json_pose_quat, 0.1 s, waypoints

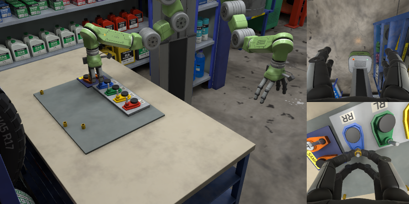R 33 -576 73, 0 0 -100, 99 -16 0, 8, tips 18 -11 146, 18 13 146, -18 4 142, -18 -5 142. L 601 57 76, 0 0 -100, 0 -100 0, 126, tips 18 74 147, 18 -74 147, -18 -74 147, -18 74 147. Base. Camera 1335 -1005 826, -72 42 -55, 51 86 -1
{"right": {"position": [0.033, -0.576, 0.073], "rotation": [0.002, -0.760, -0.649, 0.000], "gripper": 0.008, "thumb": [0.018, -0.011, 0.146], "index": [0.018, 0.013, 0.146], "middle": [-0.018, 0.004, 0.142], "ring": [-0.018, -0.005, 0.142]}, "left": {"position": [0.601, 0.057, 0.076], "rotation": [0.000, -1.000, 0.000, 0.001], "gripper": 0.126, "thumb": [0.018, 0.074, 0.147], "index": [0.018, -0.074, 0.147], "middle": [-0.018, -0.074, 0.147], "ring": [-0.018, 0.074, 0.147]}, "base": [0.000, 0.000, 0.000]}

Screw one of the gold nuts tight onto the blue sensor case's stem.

{"right": {"position": [0.025, -0.571, 0.071], "rotation": [0.001, -0.919, -0.395, 0.000], "gripper": 0.000, "thumb": [0.019, 0.017, 0.129], "index": [0.018, -0.028, 0.118], "middle": [-0.018, -0.026, 0.122], "ring": [-0.018, 0.025, 0.122]}, "left": {"rotation": [0.000, -1.000, 0.000, 0.000]}}
